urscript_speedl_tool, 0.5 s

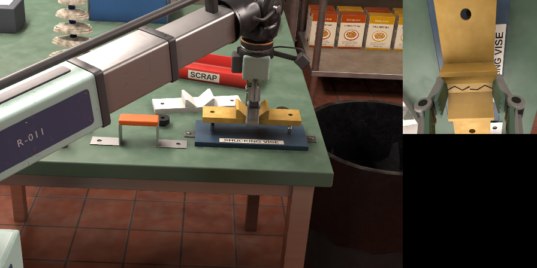R 125 596 1237, 0 100 0, -2 0 -100, 53. Base. Camera 653, 2 46 89, 100 -4 0

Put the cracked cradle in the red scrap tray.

speedl(in_tool([-0.055, -0.209, -0.016, -0.01, 0.00, 0.19]), a=5)
rq_move(139)
set_base([0.000, 0.000, 0.000])
